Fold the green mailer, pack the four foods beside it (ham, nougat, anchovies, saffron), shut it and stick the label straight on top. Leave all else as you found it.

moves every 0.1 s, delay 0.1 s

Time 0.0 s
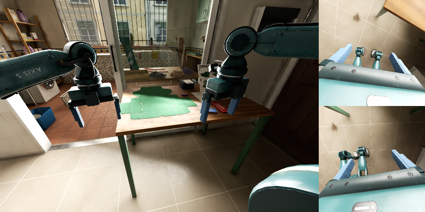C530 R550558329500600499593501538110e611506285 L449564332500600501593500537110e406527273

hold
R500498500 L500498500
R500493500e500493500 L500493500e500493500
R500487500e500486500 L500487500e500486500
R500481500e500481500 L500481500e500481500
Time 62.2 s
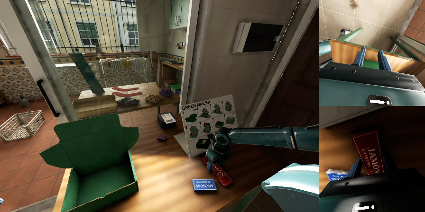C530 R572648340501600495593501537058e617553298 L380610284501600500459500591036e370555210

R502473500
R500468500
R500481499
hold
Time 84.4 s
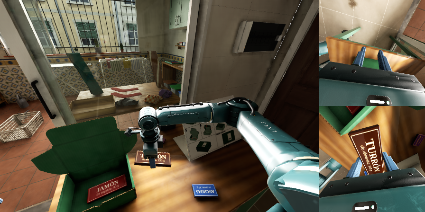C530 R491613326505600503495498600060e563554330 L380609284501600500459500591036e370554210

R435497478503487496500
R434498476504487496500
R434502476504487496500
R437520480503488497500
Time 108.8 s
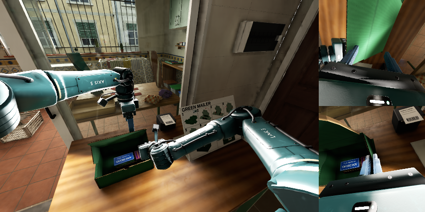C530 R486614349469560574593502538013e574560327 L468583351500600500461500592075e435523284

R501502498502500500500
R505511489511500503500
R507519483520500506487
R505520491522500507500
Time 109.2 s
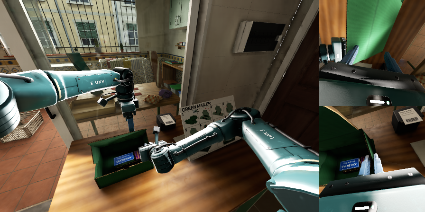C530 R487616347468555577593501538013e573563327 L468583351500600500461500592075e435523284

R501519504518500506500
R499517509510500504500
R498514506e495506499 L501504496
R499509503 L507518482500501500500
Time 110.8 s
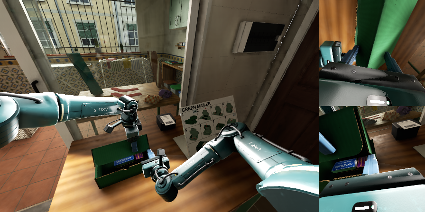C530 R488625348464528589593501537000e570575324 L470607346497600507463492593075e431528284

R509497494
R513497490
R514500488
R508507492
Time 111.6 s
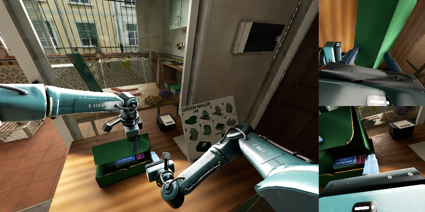C530 R492625344464528589593501537000e574576323 L471602343497599510463490592075e430523283

hold
hold
L498508511499501499500
L497515519497503498500
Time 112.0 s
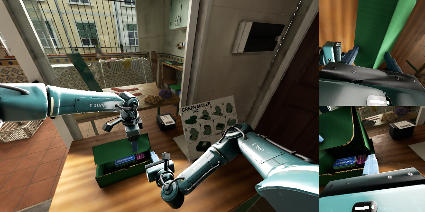C530 R492625344464527589593501537000e573576323 L471602343496599510463490592075e430523283

L497519520495502498500
L498521515496501499500
L499525506506500503500
L501529497517500507500e492492497
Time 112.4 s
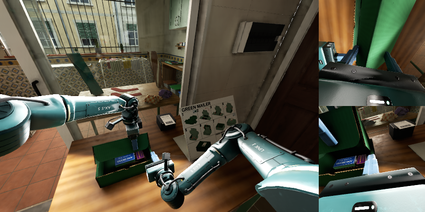C530 R492625344464527589593501537000e573576323 L470608350499600503465496594075e434533287

L502525492522500508500e488490496
L503520491521500507500e491495497
L504518489513500505500e496501499
L505518487504500501511e499505501
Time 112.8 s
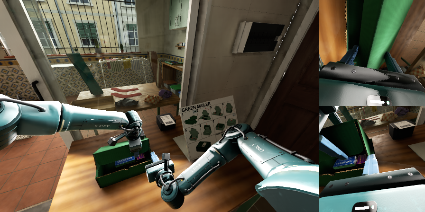C530 R492625344464527589593501537000e573576323 L470617349487594533467465588077e431529285

L507516485488501496500e495515502
L509515482474501491524
L508515484470501489500
L507518485472502490504
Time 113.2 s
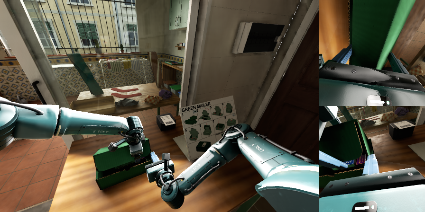C529 R492625344464527589593500537000e573576324 L471617346489595528465470589106e429532286

L507525483475502491500
L507532483477502492500
L507539483
R500503503499500500500 L500503504499500500500
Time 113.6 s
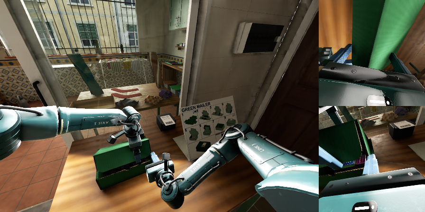C529 R492625345464527589593500537000e573576324 L472616345496599513463487592110e428536287

hold
R500503503
hold
hold
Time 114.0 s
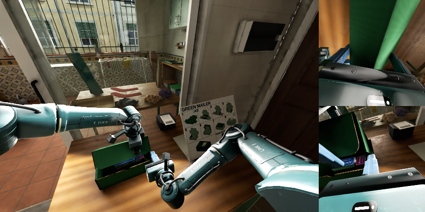C530 R492624344464527589593501537000e573576323 L472615346494598517463482591110e428533285

hold
R501501501497499498500 L503496487495499499500
R502499500495499497500 L507486478495498500500
R504499499496499498500 L509475474494499499500
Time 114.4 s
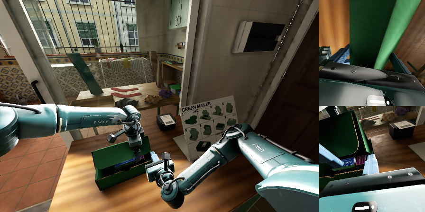C530 R493624344464528589593500538000e574575323 L472614344495599515463484591110e428533285

R505501498 L510472476491500497500
R504508499 L506474484481500492500
R501513500 L503478493472500489500
R500512500 L501488498479500491500
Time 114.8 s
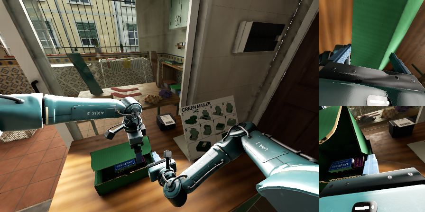C530 R494625343463531588592500539000e576574323 L476603335500600500462499592110e425528283

L501497500491500496500
hold
L500502500
R501510500 L500502501499500500500
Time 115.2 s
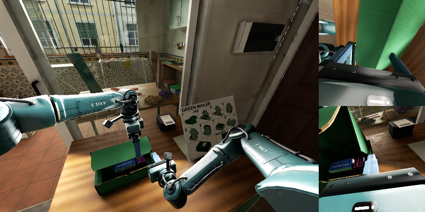C530 R494625343463529588592501538000e576575323 L476600334508598482462520591110e428533285

R501502500e498495502 L498499504494500498500
R501495497497501498500 L496496507489501497490
R504495487 L496496509490501497500
R506497479 L497499507495500498479
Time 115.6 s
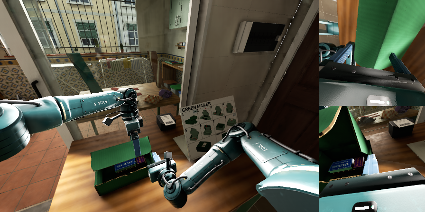C530 R494625342464531588593500538000e576574323 L475599335510596474464528589106e432536286

R505503484 L498502504502500500500
R501507494 L499504502507500502487
R499510500 L499502501506500503500
R499512500e495503500 L500501500504500502497
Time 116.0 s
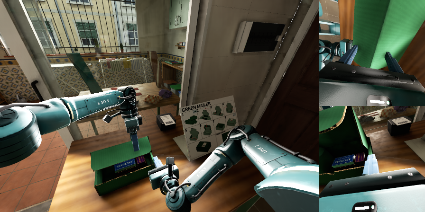C530 R496625337464532588593500537000e576577322 L474599337510596474464528589078e433537287

R500512501 L498505503513500506500
R500512501 L496510504523500509500
L496516506518500507500
L495521510507500502500
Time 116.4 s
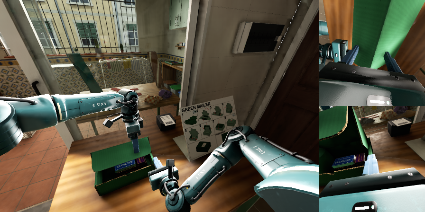C530 R496626337464529589593501537000e575577322 L474601338502600493462507592075e428531285

L495524514501500500500
L495522513
L497514509
L498507505
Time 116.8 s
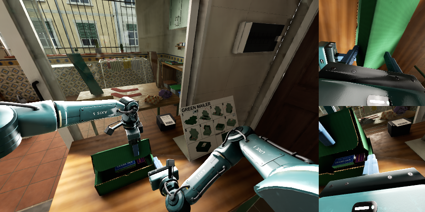C530 R496625337464529589593501537000e575577322 L472609342500600499462501593075e428535286

L499503503
hold
L499503502501500501500
L500512501507499503500
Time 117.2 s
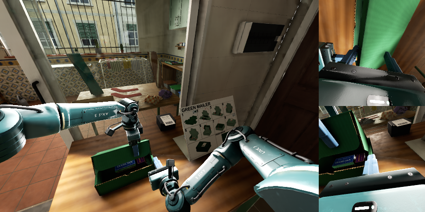C530 R496625337464528589593501537000e575578322 L472611343500600499462501593075e428536286

L501521498514499506500
L502524495519499508500
L502522493521499508500e508480498
L502518493516500507500e510486499
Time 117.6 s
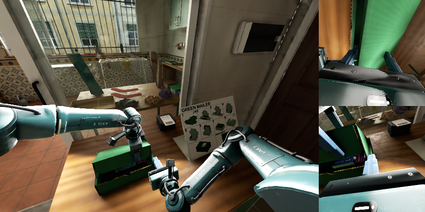C530 R496625337464528589593501537000e575577322 L472617342492598517462481590075e428533285

L503512493508500504512e507497501
L503507492495500498500
L503503492484500493520
L504503491478500491500
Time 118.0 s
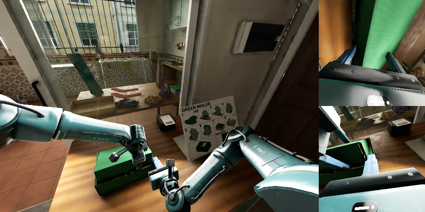C530 R496625337464529589593501537000e575577322 L473621339487594530463467587088e430530285

L504506490478500491512
L504510491482500493500
L503513493487500495500
L502515495492500497500
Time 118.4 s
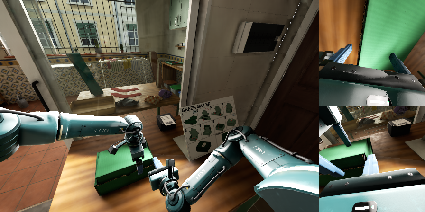C530 R496625337464529589593501537000e575577322 L475623335498600504461496592110e427538286

L501515497
L501511499
hold
hold
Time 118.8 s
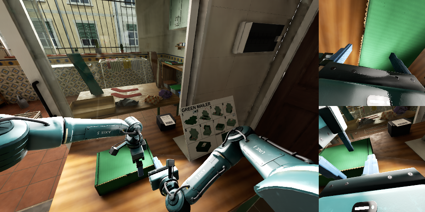C530 R496625337464528589593501537000e575577322 L475626334500600499461500592109e427542287

R500498501 L500493498
R500486505496498494500 L495480496
R499480526493492480500e512458511 L474471489
R499482547490485465540e513437513 L452471479
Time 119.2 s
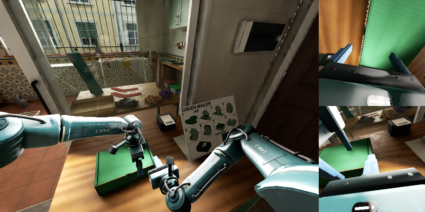C530 R496623337464532588592499538000e577575322 L475622332500600498461502592109e426539285

R499485557488482458540e508431511 L439479474
R500486557487482458540 L438487472
R502488553487482459540 L441493472
R503490551488482461540e467451507 L443496472500500500500
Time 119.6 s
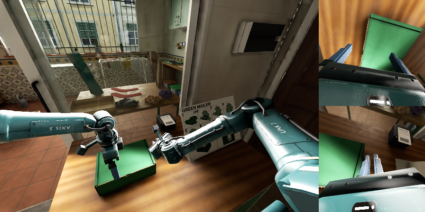C530 R496617359471563572568460562016e579549327 L452614323501600498461502592109e405530274

R503495551489483461538 L443497473
R503501551489483462500 L444497473500500501500e466494459
R504505548489484464500e446501506 L447498475500500501500
R505506541491486468500e454517504 L455498478
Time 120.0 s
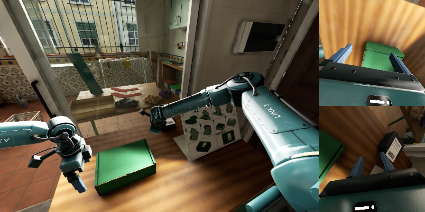C530 R496614382497583556521446582052e561533330 L428611311501600499461502592109e387527256

R505508535492488472500e456525502 L461498481
R507509534492489474500 L463498482500500501500e480510466
R525512534494491478500 L454498479501500501500e479514459
R545516534495492482500 L445498474e480515451
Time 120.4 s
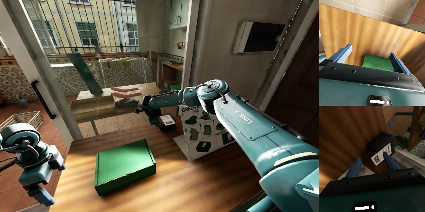C530 R498616399522585547483456588063e541541330 L410610302500600499461501592109e378528241

R552516527497495489500e510524502 L460498480e488511465
R543514516499498495500 L484499491
R527509507
hold
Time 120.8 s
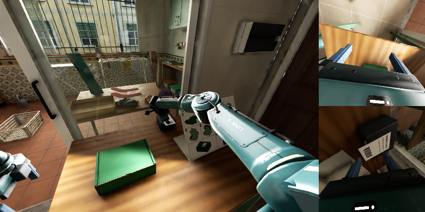C530 R516622410533583545469464588063e542550331 L394610294500600500461500592109e372533226

R501501499
hold
hold
hold
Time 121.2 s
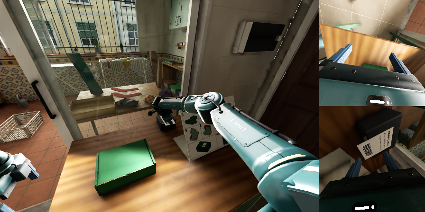C530 R518623411533583546469464588063e544550331 L395609294500600500461500592109e372533227

R505511498505499502500
R507522497510499504500
R504525505509499504500e510516500
R496520514e490524496
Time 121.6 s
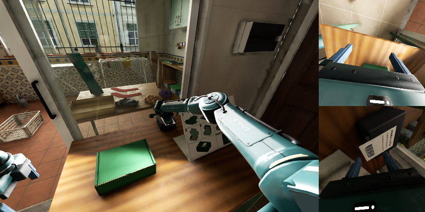C530 R520627410531580552469457585063e549550331 L395609294500600500461500592109e372533227

R495511513
R496501507
R498494503 L500500500
R500491501
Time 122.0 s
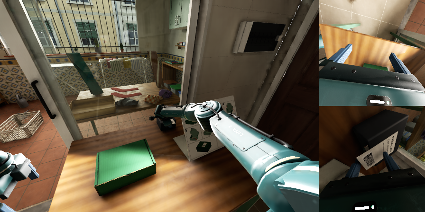C530 R518632414529579554470454583063e545557330 L395609294500600500461500592109e372533227

R500488500
R500487500
R500487502
R499487505
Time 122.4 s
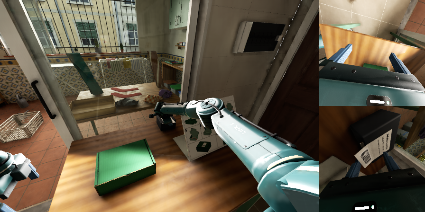C530 R518627415529579555470453583063e546555331 L394610294500600500461500592109e372533227

R497488507
R497491508500500500488
hold
R500500501500500500479
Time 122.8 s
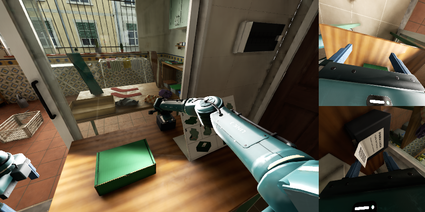C530 R517622418529579555470453583059e544553331 L394610294500600500461500592109e372533227

R501502497
R502504495499500500483
R503504494
R502504494499500500483
